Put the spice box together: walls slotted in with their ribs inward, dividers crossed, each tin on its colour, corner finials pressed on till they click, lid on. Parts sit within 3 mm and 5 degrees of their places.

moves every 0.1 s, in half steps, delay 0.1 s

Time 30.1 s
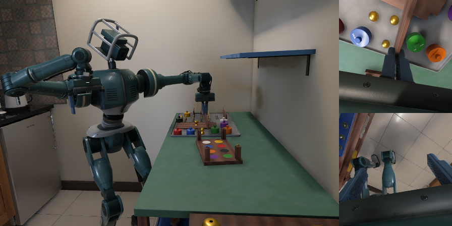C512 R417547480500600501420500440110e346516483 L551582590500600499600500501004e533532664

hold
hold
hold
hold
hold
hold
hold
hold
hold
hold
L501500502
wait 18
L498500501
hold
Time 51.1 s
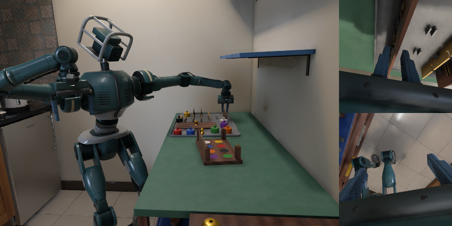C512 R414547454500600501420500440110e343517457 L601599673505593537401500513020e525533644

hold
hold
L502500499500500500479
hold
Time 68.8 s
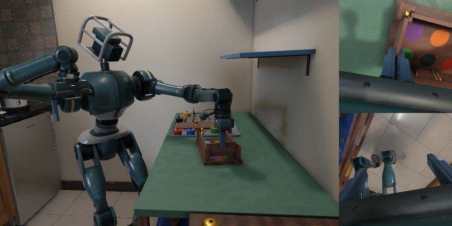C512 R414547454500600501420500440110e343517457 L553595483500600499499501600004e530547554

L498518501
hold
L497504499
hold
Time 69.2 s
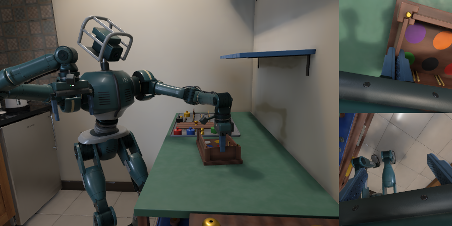C512 R414547454500600501420500440110e343517457 L553597483500600499499501600004e530548554

hold
L500500500
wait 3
L500500500500500500510
hold
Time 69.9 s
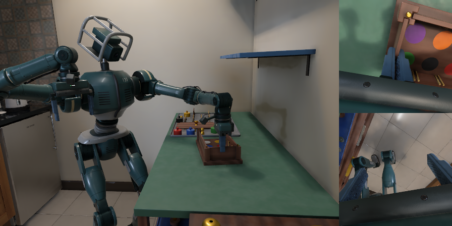C512 R414547454500600501420500440110e343517457 L553597483499600499499501600009e530547554

hold
hold
hold
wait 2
L500484500
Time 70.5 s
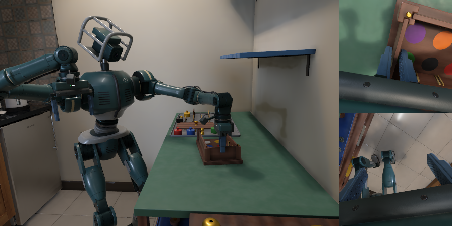C512 R414547454500600501420500440110e343517457 L553597483500600499499501600014e530548554

L498468501
L497456511500498500500
L499456532502494499500
L498472566501488502500
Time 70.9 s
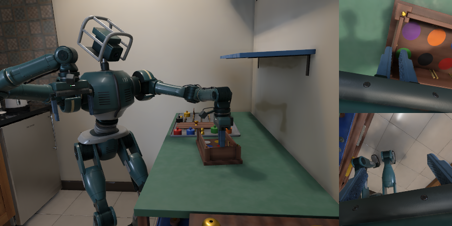C512 R414547454500600501420500440110e343517457 L553588486500600500497500600014e532545558

L497494597501482504503
L497502618499478504500
L495504625499476504500e531512631
L494504628499474504500e521500632
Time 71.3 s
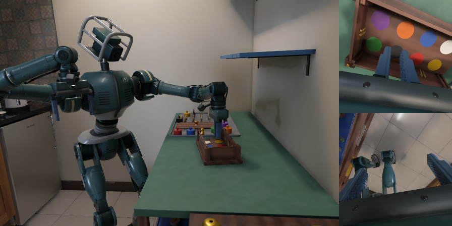C512 R414547454500600501420500440110e343517457 L552588511498600499481501598017e540549583

L496502627500476506500
L496502627500476506500
L496504627499474504500
L494504628499476504500
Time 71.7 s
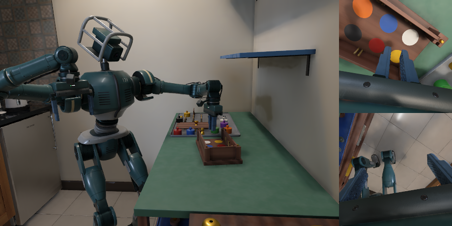C512 R414547454500600501420500440110e343517457 L551588539496600497463501593017e540546613

L496502627499476504503
L496502627499476504500
L496502627499476504500
L495500625499476504500
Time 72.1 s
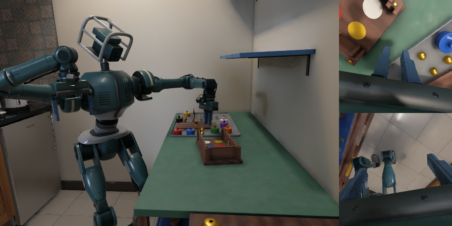C512 R414547454500600501420500440110e343517457 L549589567493600495446501584020e528532640

L498500626499476503500e416424587
L496502627499476503500
L496502627499476503500
L497502629499476503500
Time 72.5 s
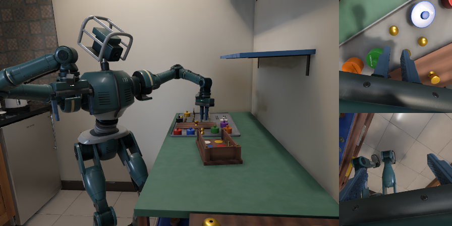C512 R414547454500600501420500440110e343517457 L548589595492599492432500573020e509516657

L498500626499476503500
L497502625499476503500e422478533
L495502625499476503500e427492529
L496502627499476503500
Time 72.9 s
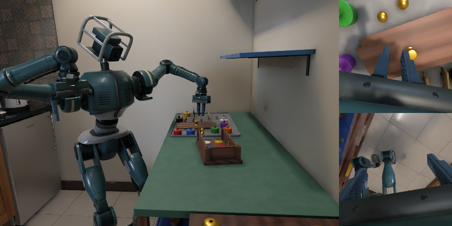C512 R414547454500600501420500440110e343517457 L547590622493599489419501559020e491510664

L496502627499476503500
L495502625499476503500
L495502625499476503500
L496502627498476501500
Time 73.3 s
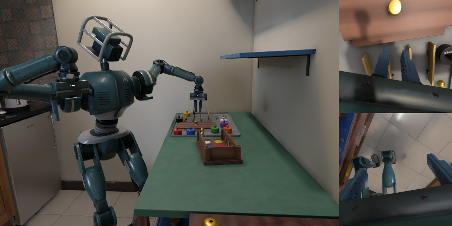C512 R414547454500600501420500440110e343517457 L546590650493599485410500543020e480510667

L497502625496476501500
L497500625496476501500
L497502625499476503500
L496502619501478502500
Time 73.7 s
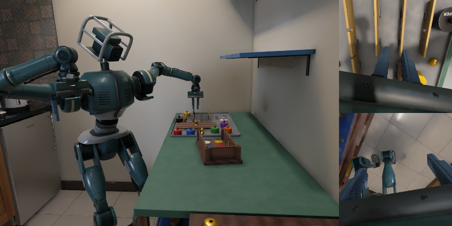C512 R414547454500600501420500440110e343517457 L545591679495598481403500525020e479515669

L498502606500480500500
L500500580500484500500
L500500548500490500500
L500500521500496500500
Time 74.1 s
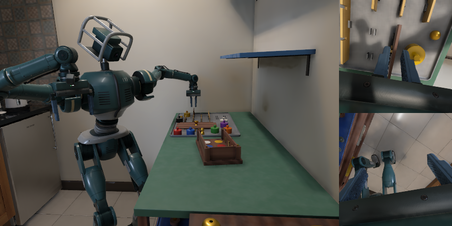C512 R414547454500600501420500440110e343517457 L545591696498598479401500513020e484521669

hold
hold
hold
L503510501
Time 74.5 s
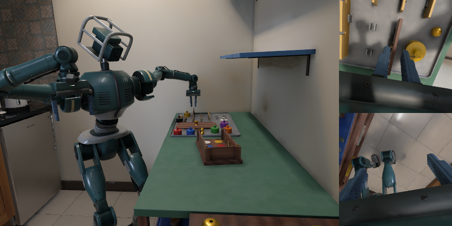C512 R414547454500600501420500440110e343517457 L545591697498598479401500513020e484521669

L503520501
L502532499
L502538499503500501500
L502532499
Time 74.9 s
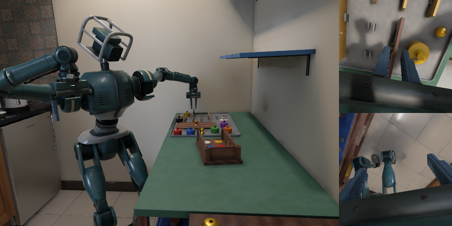C512 R414547454500600501420500440110e343517457 L545597697497598480401500513020e485525669

L500524500500500500500
L498512501
L500504500
hold
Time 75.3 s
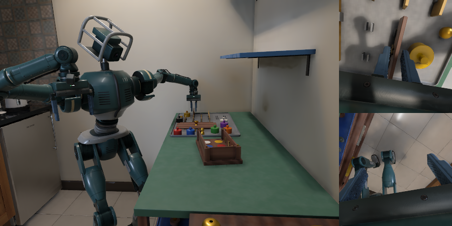C512 R414547454500600501420500440110e343517457 L545601697497598480401500513020e486527669

L500500500500500500479
hold
hold
hold
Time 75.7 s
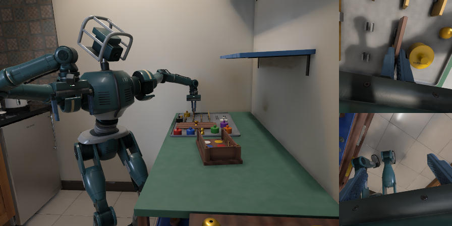C512 R414547454500600501420500440110e343517457 L545601697497598480401500513005e486527669

hold
hold
L500484500
L499466498
L501450489500502500500
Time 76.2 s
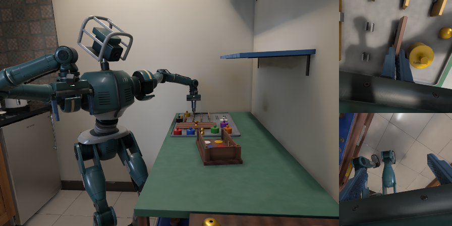C512 R414547454500600501420500440110e343517457 L545598697497598480401500513004e485525669

L503444476500506500500
L502458445500516500500
L503480411498524501500
L505490389498530501500
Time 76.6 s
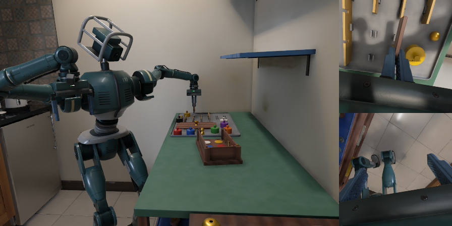C512 R414547454500600501420500440110e343517457 L546588688496598481402500521004e481517669

L506492381498532501500
L506490379498532501500
L506490379498532501500
L506492379498532501500
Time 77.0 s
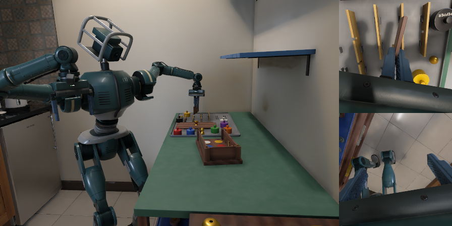C512 R414547454500600500420500440110e343517457 L547586662491598482410499544004e480512668

L506492379500532500500
L506492379500534500500
L506492379498534501500
L506492379498532501500
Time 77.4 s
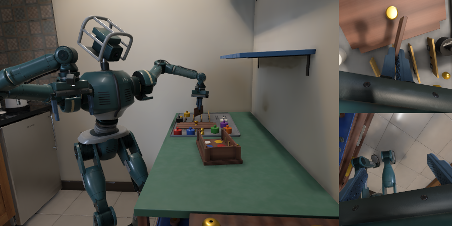C512 R414547454500600500420500440110e343517457 L548584635486598486425499566004e489510665

L506490379498532501500
L506490379498532501500
L506492379498532501500
L506492379498532501500
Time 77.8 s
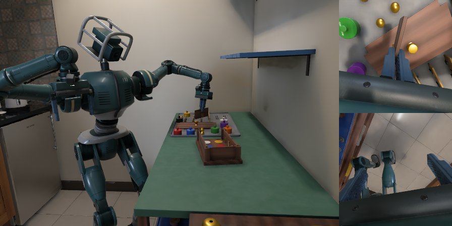C512 R414547454500600500420500440110e343517457 L549582608483598489443499582004e504514659

L506492379500532500500
L506492381500532500500
L506492381498532501500
L506492379498534501500
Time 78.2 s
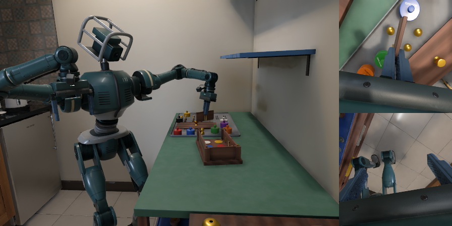C512 R414547454500600501420500440110e343517457 L551580581480598494466499594004e524526645

L506492379500534500500
L504492386500530500500e561568388
L503494396500528500500e544546394
L503498424499520498500e527532418
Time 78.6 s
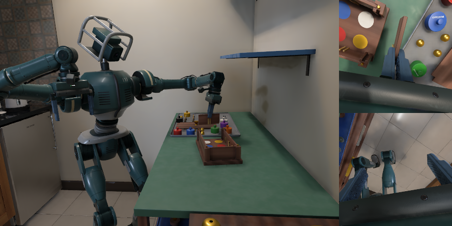C512 R414547454500600501420500440110e343517457 L552578556479598499490499599004e538542621

L502504453498512501500e513518450
L500502479498506501500e505508477
hold
hold
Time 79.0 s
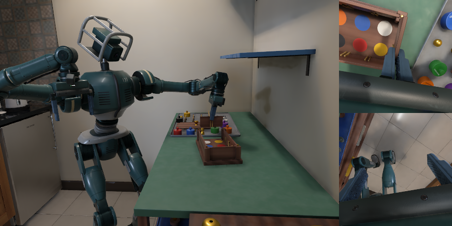C512 R414547454500600501420500440110e343517457 L553578547479598500498499600004e540545614

hold
L501510504500502500500
L504518505499502498500
L503520503
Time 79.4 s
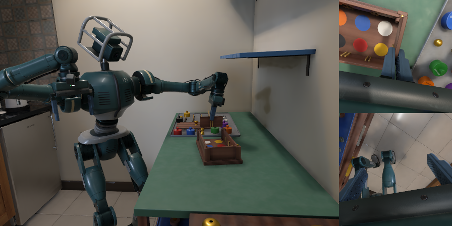C512 R414547454500600501420500440110e343517457 L553580547479598500499499600004e539545615

L501522502
L500524500
L500526500
L498534501500500500500
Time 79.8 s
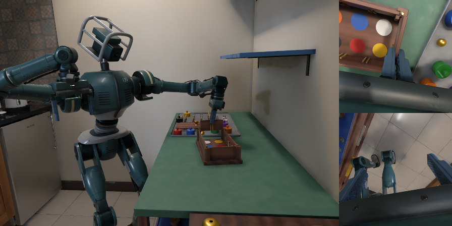C512 R414547454500600501420500440110e343517457 L553585547480598500499500600004e539546616

L501542502
L501542502
L501540502
L501532502
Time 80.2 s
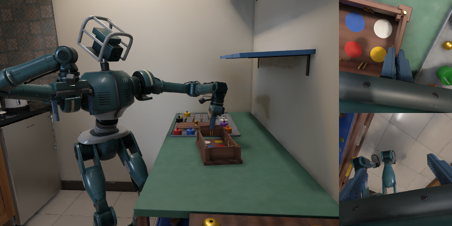C512 R414547454500600501420500440110e343517457 L553593547480598499499500600004e538548618

L501520502
hold
L501504502
hold
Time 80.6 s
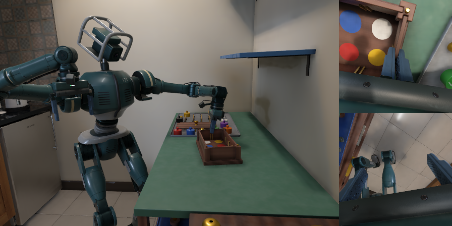C512 R414547454500600501420500440110e343517457 L553597547480598499499500600004e538548618

hold
L500500500500500500500
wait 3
L500500500500500500510
hold
hold
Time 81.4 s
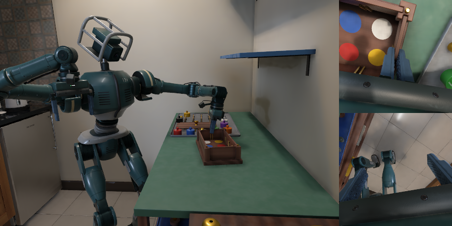C512 R414547454500600501420500440110e343517457 L553597547480598499499500600014e538548618

hold
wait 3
L500484500501500502500
L501468504
L502458514500504500500
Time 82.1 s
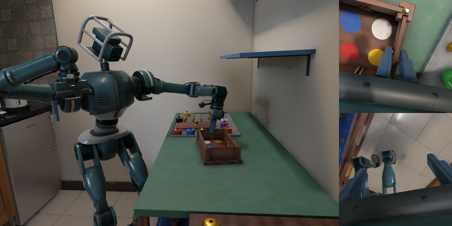C512 R414547454500600501420500440110e343517457 L553594547480598500499500600014e538547618

L503458530499512498500
L510476564501524497500
L516498596501536496503
L518510616499544496500
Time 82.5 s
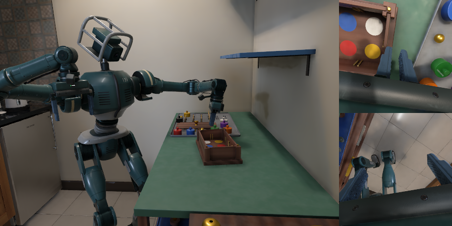C512 R414547454500600501420500440110e343517457 L554588558482598503513500599015e535541628

L520510624499546496500
L521510626498546494500
L521510627498548494500
L519508626498550494500e439434559
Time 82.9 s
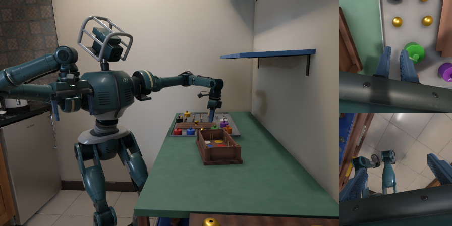C512 R414547454500600501420500440110e343517457 L559590585487599507546500589017e523525646

L520508624496548495503
L521510626497548497500
L521510626497548497500
L520508624497548497500
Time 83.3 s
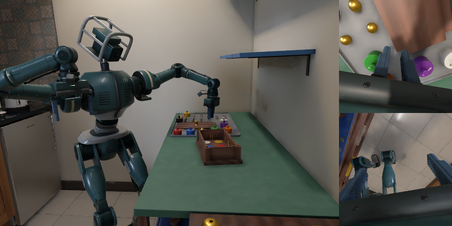C512 R414547454500600501420500440110e343517457 L563592613493599508575500566020e510514655

L520508624497548497500
L518510624495550497500
L518510624495550497500e467510523
L518508624496548499500
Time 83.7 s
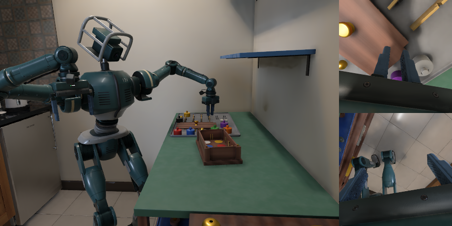C512 R414547454500600501420500440110e343517457 L567595641498600505594500535020e501513661

L518508622496548499500
L517510614496546499500
L516508604497542499500
L511506576498532501500
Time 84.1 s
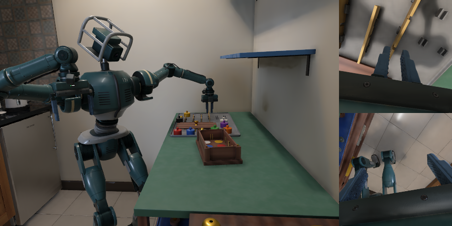C512 R414547454500600501420500440110e343517457 L571597667500600501600500501020e500519663

L507504548500522500500
L505502522
hold
L500500500500500500500
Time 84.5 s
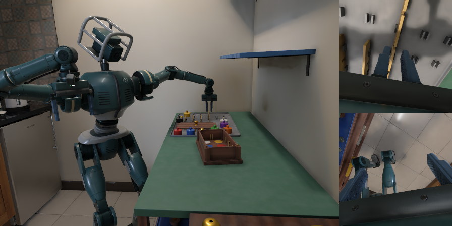C512 R414547454500600501420500440110e343517457 L572597677500600500599500487020e501521662

hold
hold
L499508498
L499518498
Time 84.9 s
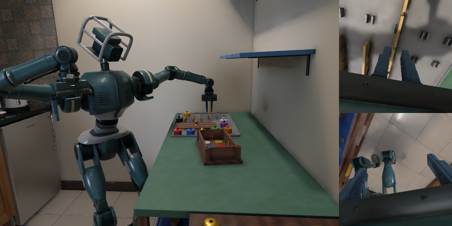C512 R414547454500600501420500440110e343517457 L572598676500600500599500488020e501522662

L499530498
L497536499
L499532498
L500524500
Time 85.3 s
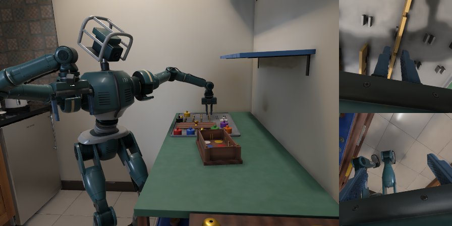C512 R414547454500600501420500440110e343517457 L572605676500600500599500488020e503524662

L500512500
hold
hold
L500500500500500500479
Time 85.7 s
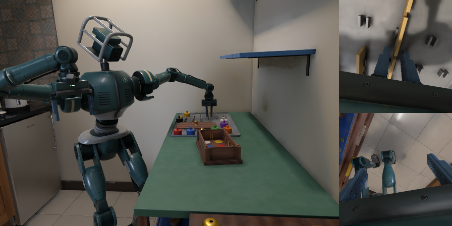C512 R414547454500600501420500440110e343517457 L572607676500600500599500488020e503525662

hold
hold
hold
hold
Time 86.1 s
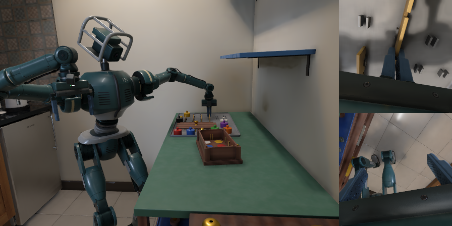C512 R414547454500600501420500440110e343517457 L572607676500600500599500488004e503525662

hold
L500482500
L499464498
L498458482
L495460458
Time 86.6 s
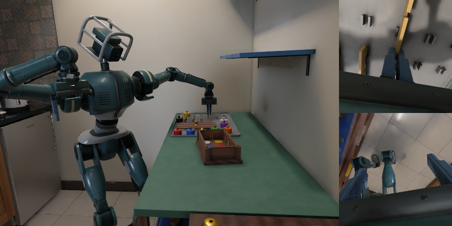C512 R414547454500600501420500440110e343517457 L572602675500600500599500488004e501522663

L490468423498498501500
L487478393498496501500
L487484378
L486484375500498500500
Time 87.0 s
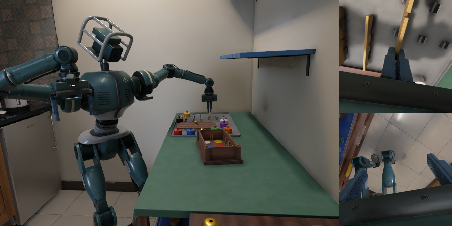C512 R414547454500600501420500440110e343517457 L569595656500600500599500489004e499516663

L486484375498496501500
L486484375498496501500
L486484375498496501500
L485484373
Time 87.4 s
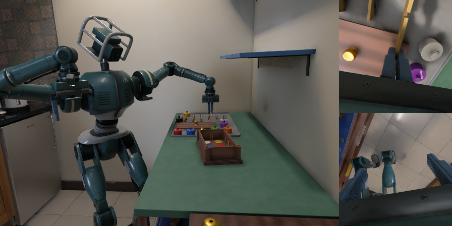C512 R414547454500600500420500440110e343517457 L566591628500600500600500491004e503514660

L486484375498498501500
L486484375500496500500
L486484375500496500500
L486486375498496501500
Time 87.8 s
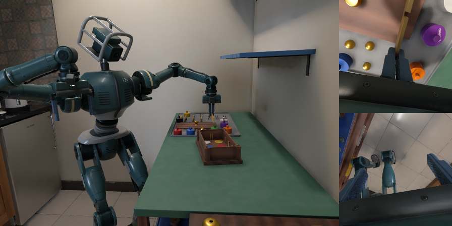C512 R414547454500600500420500440110e343517457 L563587600500600500600500494004e515519653

L486488375498496501500
L486490375
L485494373500496500500
L485496373
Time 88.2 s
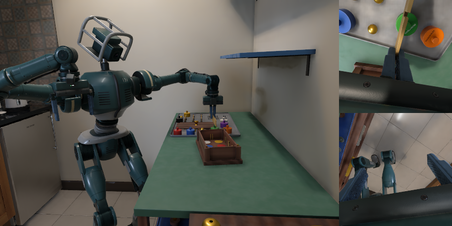C512 R414547454500600500420500440110e343517457 L560585573500600500600500496004e530534638

L485498373500496500500e554564391
L483498373
L483496373500498500500
L484498375498498501500
